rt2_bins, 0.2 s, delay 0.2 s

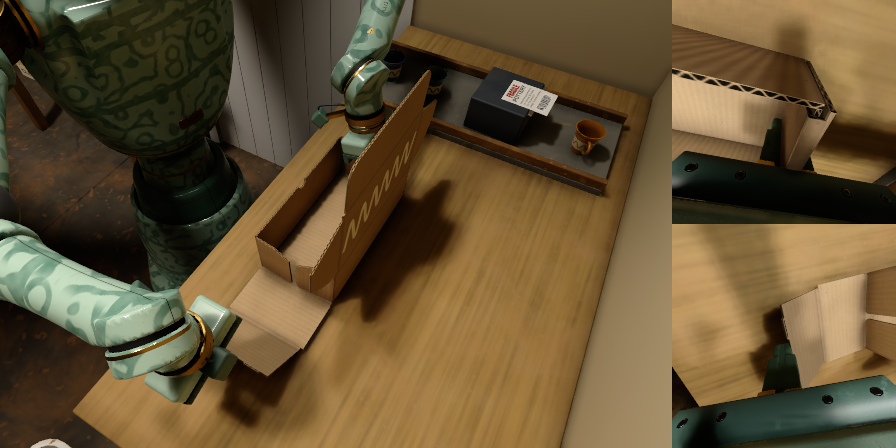R 623 -291 62, -6 25 -97, -21 94 26, 0. L 547 129 19, 23 1 -97, -21 98 -4, 9. Base. Camera 882 -354 669, -40 44 -81, 74 67 0

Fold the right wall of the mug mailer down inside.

0 125 143 146 129 129 128 137 128 128 127 131 128 128 255 128 128 128
